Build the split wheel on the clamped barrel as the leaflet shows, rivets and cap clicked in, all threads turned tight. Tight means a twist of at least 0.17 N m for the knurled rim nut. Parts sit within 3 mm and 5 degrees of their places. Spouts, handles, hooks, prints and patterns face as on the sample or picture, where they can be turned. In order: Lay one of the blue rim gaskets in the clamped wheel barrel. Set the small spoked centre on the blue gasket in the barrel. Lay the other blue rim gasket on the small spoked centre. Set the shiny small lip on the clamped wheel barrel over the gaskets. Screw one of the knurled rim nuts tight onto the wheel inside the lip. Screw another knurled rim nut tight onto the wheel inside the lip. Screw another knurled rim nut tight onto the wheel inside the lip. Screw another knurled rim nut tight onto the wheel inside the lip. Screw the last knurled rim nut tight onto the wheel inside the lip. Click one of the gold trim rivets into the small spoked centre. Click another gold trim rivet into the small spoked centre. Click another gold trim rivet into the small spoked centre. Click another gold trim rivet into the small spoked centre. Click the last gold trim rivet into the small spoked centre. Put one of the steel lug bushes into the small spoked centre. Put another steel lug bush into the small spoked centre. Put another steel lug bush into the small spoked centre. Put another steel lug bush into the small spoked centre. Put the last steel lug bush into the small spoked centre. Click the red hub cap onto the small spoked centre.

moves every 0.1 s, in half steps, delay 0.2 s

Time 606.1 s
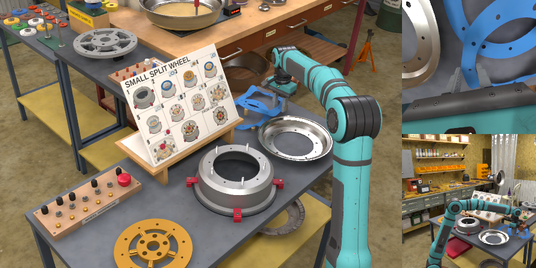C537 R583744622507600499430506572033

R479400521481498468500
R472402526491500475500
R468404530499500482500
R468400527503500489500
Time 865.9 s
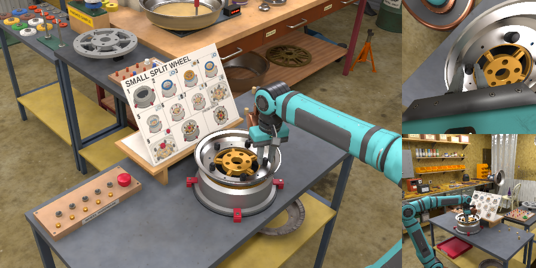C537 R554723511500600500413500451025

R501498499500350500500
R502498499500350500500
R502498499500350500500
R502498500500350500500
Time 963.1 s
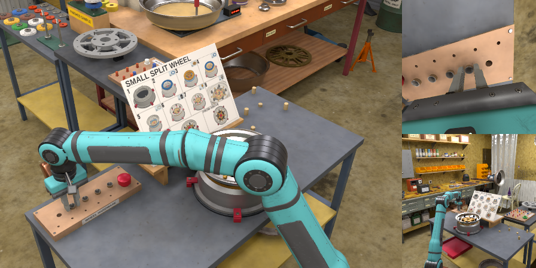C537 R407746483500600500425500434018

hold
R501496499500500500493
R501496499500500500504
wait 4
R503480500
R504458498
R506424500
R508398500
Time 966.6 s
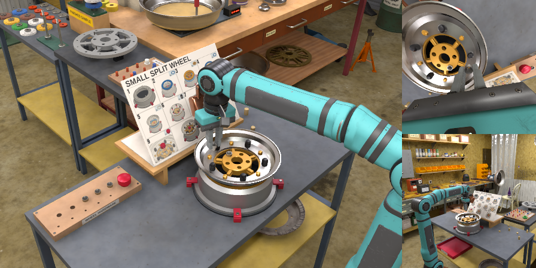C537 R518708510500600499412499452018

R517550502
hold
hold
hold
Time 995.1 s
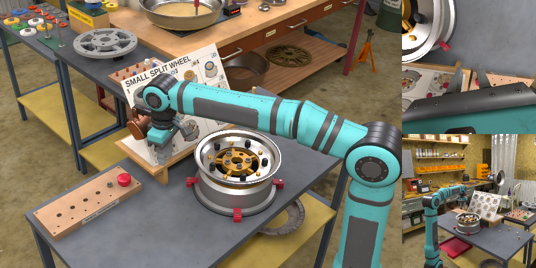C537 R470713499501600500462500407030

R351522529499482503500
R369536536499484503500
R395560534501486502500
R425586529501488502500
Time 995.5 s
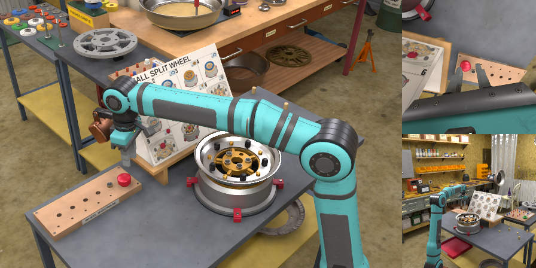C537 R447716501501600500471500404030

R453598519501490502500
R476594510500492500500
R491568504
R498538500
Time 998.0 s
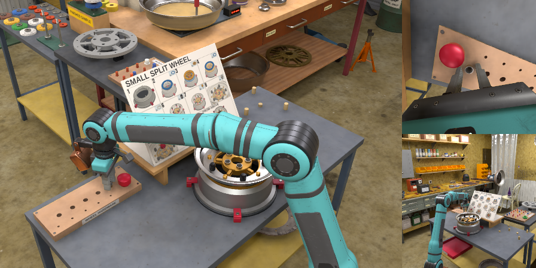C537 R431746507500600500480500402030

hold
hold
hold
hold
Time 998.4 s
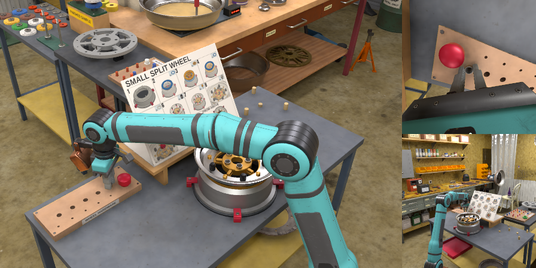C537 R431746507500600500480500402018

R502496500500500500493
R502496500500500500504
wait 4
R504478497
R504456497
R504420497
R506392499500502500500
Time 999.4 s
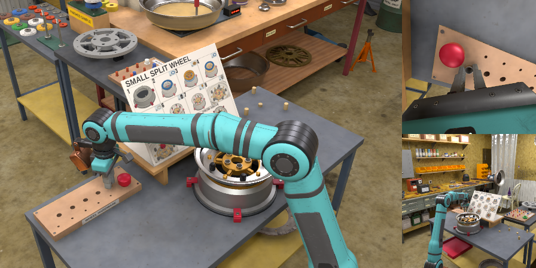C537 R431744507500600500480500402018

R516364497500504500500
R527350494500508500500
R549354489500508500500
R566374485500508500500
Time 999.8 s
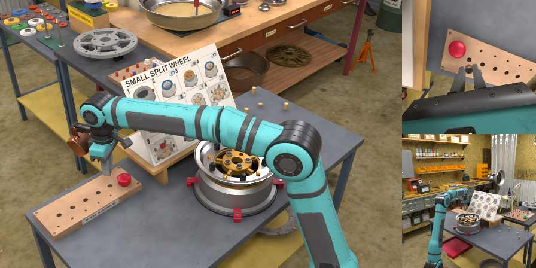C537 R433725506500600500478500402018

R589408478500508500500
R611438474500508500500
R635466477500510500500
R651482485500510500500
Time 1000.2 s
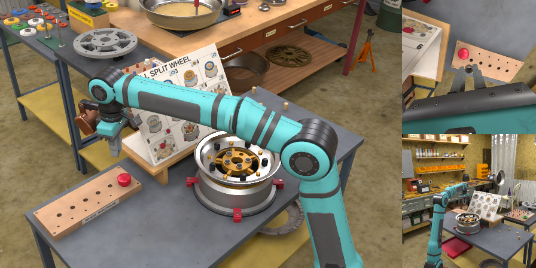C537 R442709504500600500474500404018

R664490498500510500500
R669492511500510500500
R669492523500510500500
R666494530500510500500
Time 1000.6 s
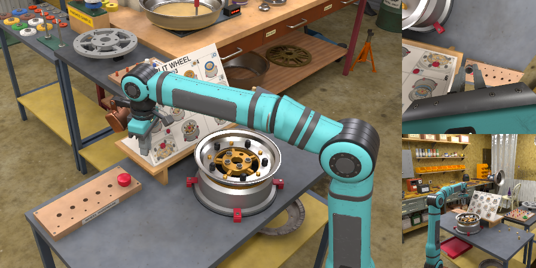C537 R470706502500600500468500405018

R666494537500510500500
R663494544501510497500
R663492550501510497500
R662494553501510497500
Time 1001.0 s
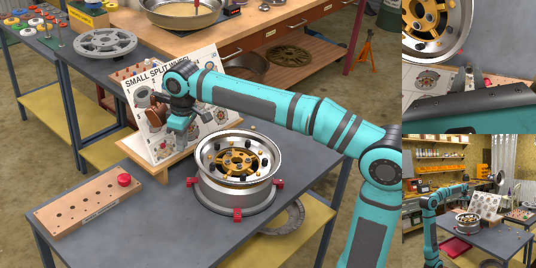C537 R496706508499600500462499407018

R660502556502510499500
R653516555502510499500
R634540549502508499500
R609562539501506497500
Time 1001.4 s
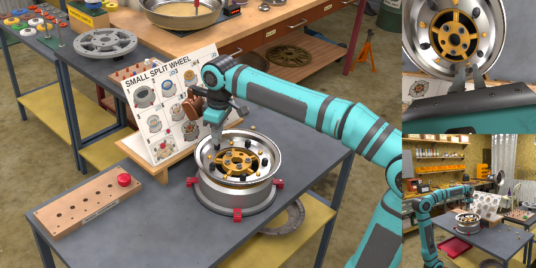C537 R521706517499600500457499410018

R573572527501504497500
R541570515
R517548507
hold
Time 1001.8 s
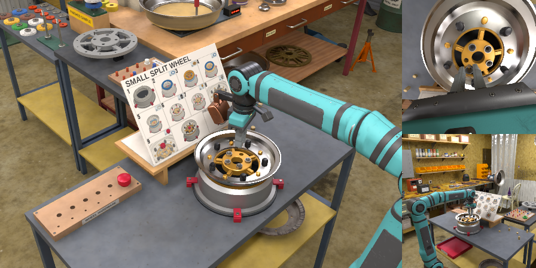C537 R536717522500600500455500411018

R503506501
R502500499
hold
hold
hold
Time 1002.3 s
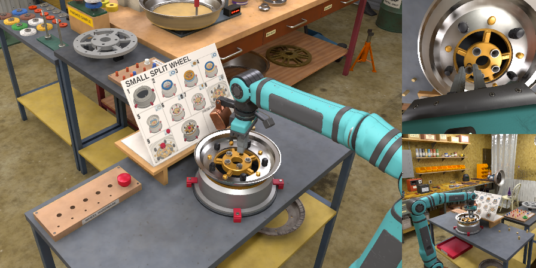C537 R537720522500600500455500411018

hold
R499498498
R499500498
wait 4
R501498497
R501502497
R501506497
R501510497
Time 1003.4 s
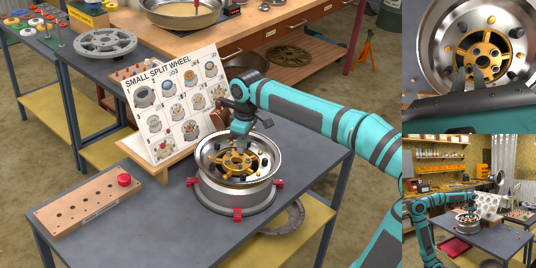C537 R536721522500600500455500411018

R501512497
R501512497
R502514499500500500490
R502516499
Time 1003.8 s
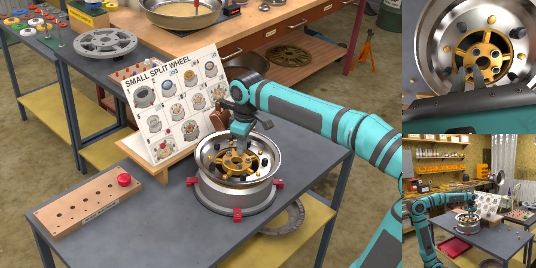C537 R536722522500600500455500411018

R502516499
R501518497
R501522497
R501524497
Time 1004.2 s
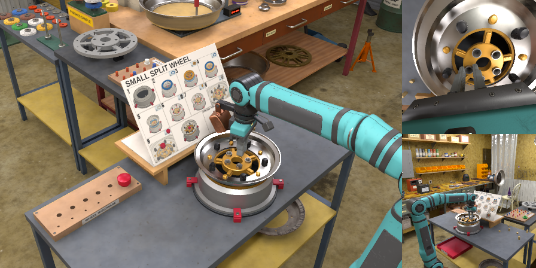C537 R536723522500600500455500411018

R501526497
R501526497
R501532497
R501536497
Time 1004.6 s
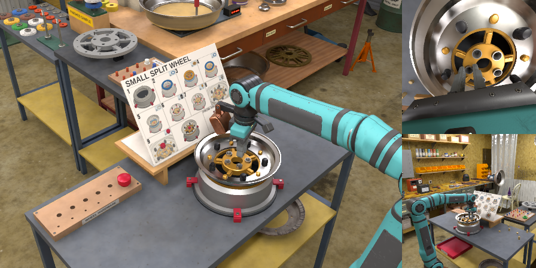C537 R536724522500600501455501411018

R501540497
R499498498
hold
hold
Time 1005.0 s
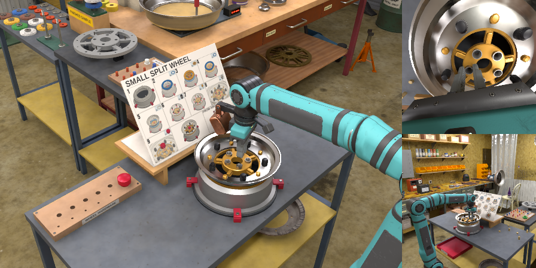C537 R536725522500600501455501411018

R501496497501500502500
hold
hold
R501494497
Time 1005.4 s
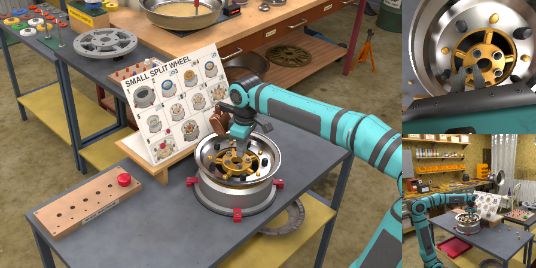C537 R536725522500600500455500411018

R501492497
hold
hold
R501498497
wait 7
R502498499500500500510
hold
hold
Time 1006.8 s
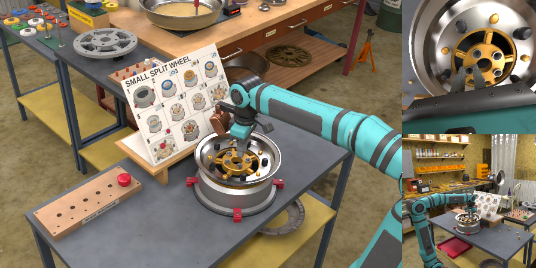C537 R536724522500600501455501411018

hold
R499492498
R497472495498500501500
R490450489
R476430474
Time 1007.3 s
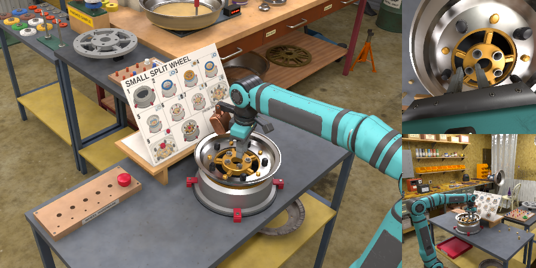C537 R536724522500600501455501411028

R455424456500496500503
R428434433500492500500
R408452415500488500503
R391476400500484500500
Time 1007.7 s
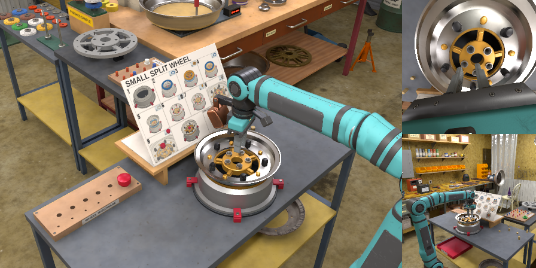C537 R532714518500600500455500411031

R381492392500482500503
R375504391498480501500
R370512395498480501504
R365514404498480501500
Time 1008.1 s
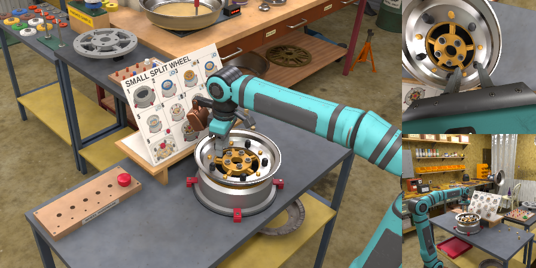C537 R514710503500600501463501407037

R362516414498480501500
R361516433498480501500
R363516452499482502505
R368514478499484502500
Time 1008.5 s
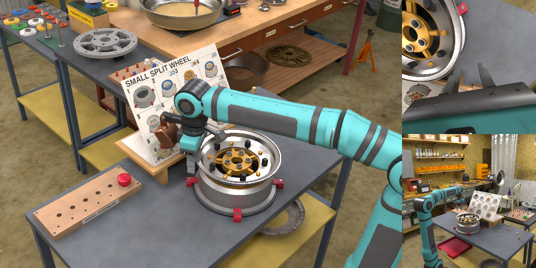C537 R496712489501600501472501404041

R375512500498484502500
R381512527500484502500
R387510549500484500505
R392510574500484500500
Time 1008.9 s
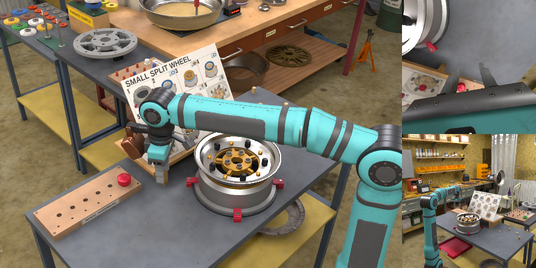C537 R474714484500600500482500402046

R399514590500484500500
R409530599500484502500
R422550591500484502504
R439576574500484502500
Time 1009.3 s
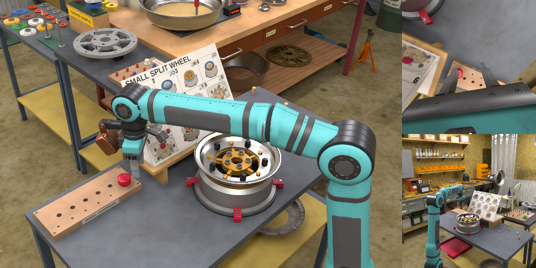C537 R454717496501600500492500400051

R456592556500486502500
R475592533
R488576518
R498548506
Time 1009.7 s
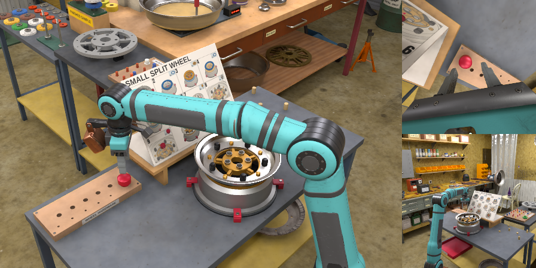C537 R443729508500600500501500400055

hold
hold
hold
R502498500
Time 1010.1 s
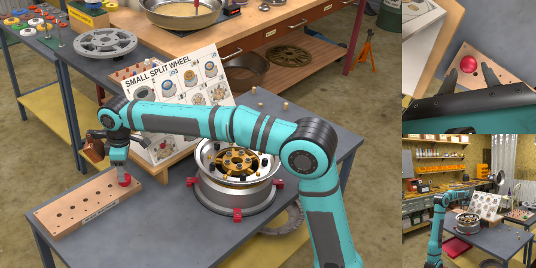C537 R442737509500600500502500400055

R502506500
R502516500
R504524500
R504524500
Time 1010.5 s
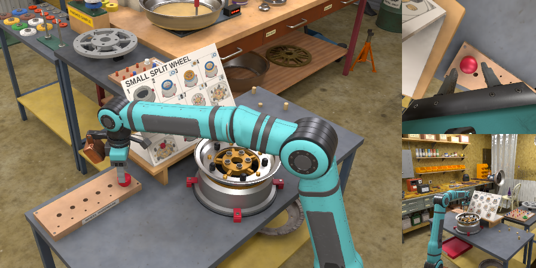C537 R442738509500600500502500400055

R504516500
hold
hold
hold
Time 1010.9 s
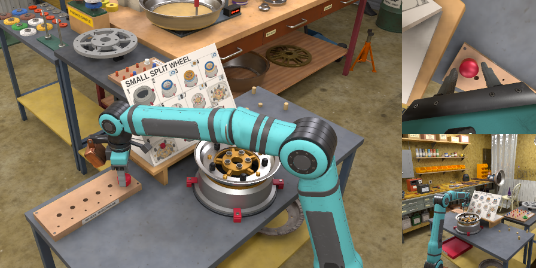C537 R442742510500600500502500400055

R502498498500500500482
hold
hold
hold
hold
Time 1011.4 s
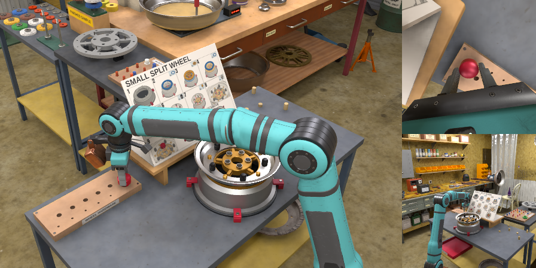C537 R442742509500600500502500400041

R502498500500500500494
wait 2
R502474500
R502446498
R506404494
R510372488500502500500
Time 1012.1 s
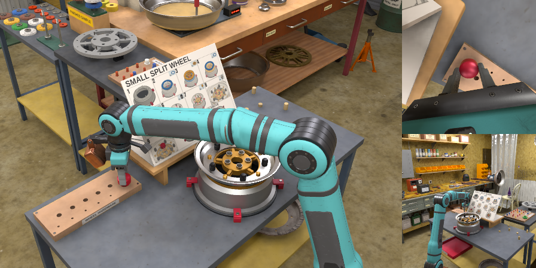C537 R442740510500600500502500400041

R522358476500504500500
R535360461500506500500
R551380440500506500500
R564402422500506500500
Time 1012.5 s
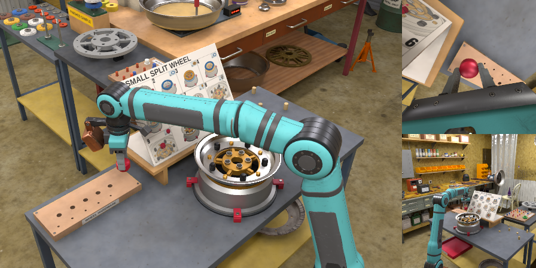C537 R444722507500600500500500400041

R579434403500506500500
R590460394500506500500
R601480399500506500500
R609488414500506500500
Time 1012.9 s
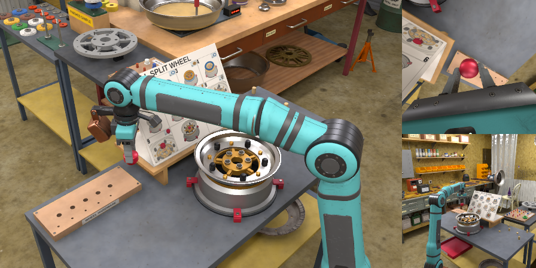C537 R456706493500600500497500400041

R620492441500506500500
R630492465498506500500
R640492498498506500500
R648492524498506500500
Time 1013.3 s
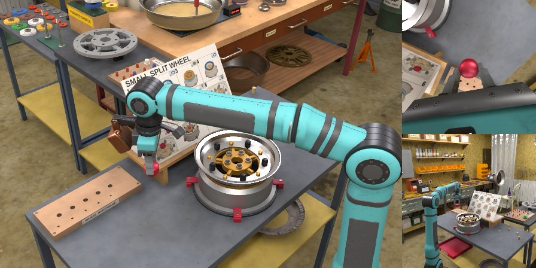C537 R471705482500600501494501400041

R650492551500506498500
R650492570502508498500
R647494589502508498500
R643496600502508500500
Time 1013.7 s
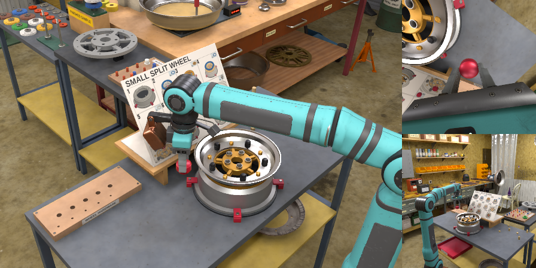C537 R494705486499600499490499400041

R637504607502506500500
R631514606502506500500
R614538593502506498500
R592558578
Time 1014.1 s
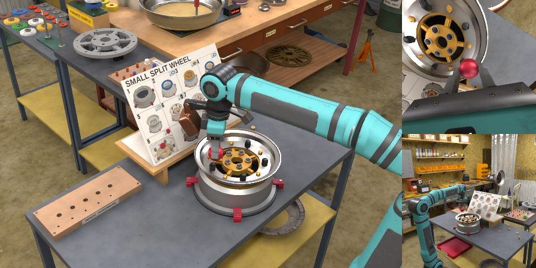C537 R517705501499600499486499401041

R563572553
R535572531
R516550514
hold
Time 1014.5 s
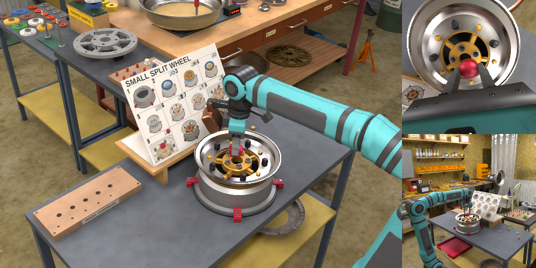C537 R532715514500600500484500401041

R502506502
R502500500500502500500
hold
hold
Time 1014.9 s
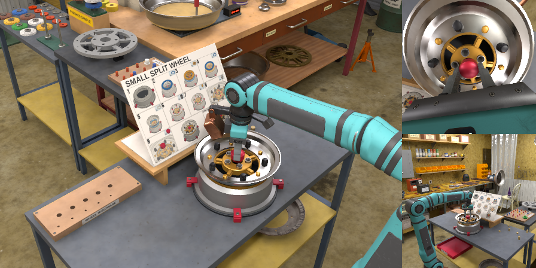C537 R532719515500600500484500401041

hold
R500500500
R500502500
R500506500
R502508500
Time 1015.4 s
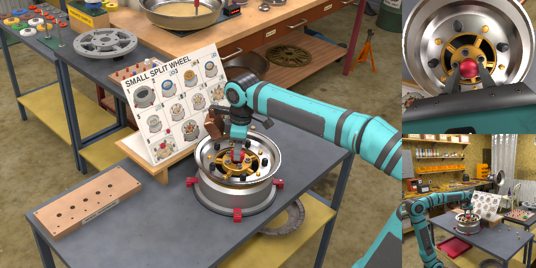C537 R532719515500600500483500401041

R502510498
R502512498
R502512498500500502490
R502512498
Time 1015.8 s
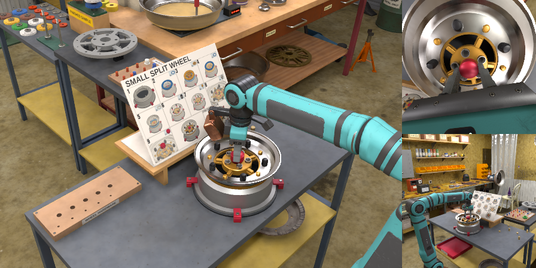C537 R532721515500600500483500401041

R502510500
R502510500
R502516500
R502520500
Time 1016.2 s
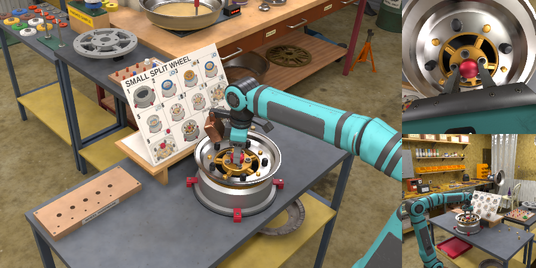C537 R532722515499600500483500401041

R502524498
R502528498
R502534498
R502538498
R500498500
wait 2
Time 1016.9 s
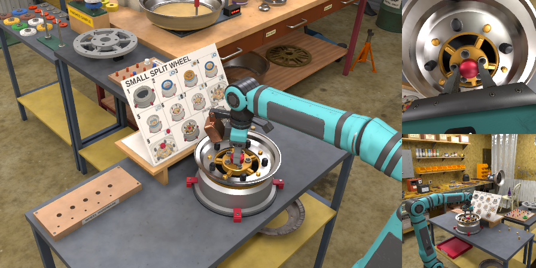C537 R532722515499600500483500401041

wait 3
R502496498
hold
R502494498
hold
hold
R502494498500500500510
hold
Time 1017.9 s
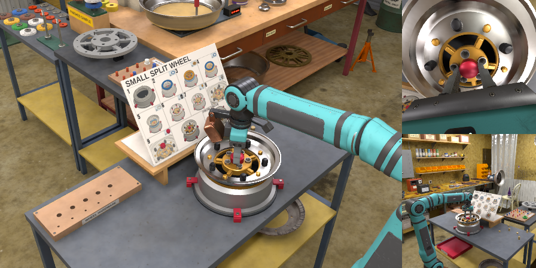C537 R532722515500600500483500401041

hold
hold
R502488500
R502468498
R505438495500500500506
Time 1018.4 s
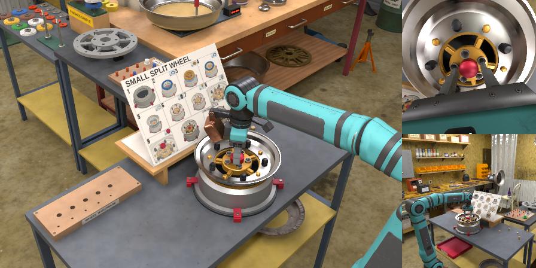C537 R532722515500600500483500401051

R508410490
R516392485500500500511
R523382478
R526388475
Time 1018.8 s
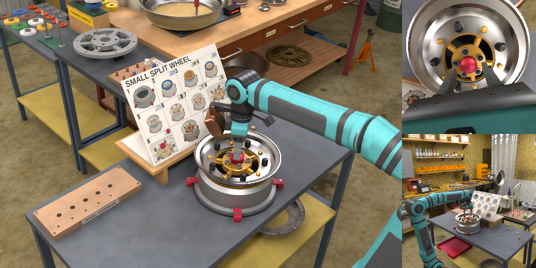C537 R533714514500600500483500401057

R526406475
R519434480
R512464488
R505484493500500500503
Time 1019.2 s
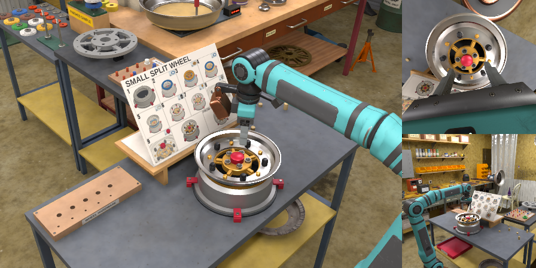C537 R536697511499600500483500401068

hold
hold
hold
hold
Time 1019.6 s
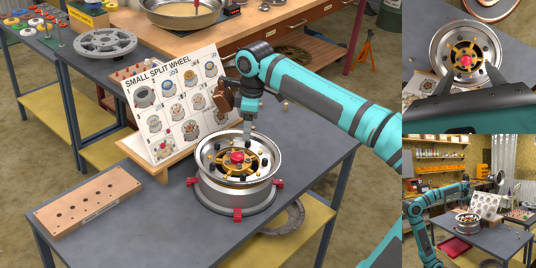C537 R538692509499600500483500401071

hold
hold
hold
hold
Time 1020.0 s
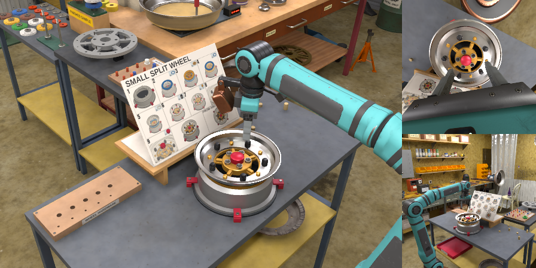C537 R538692509500600500483500401071

hold
hold
hold
hold
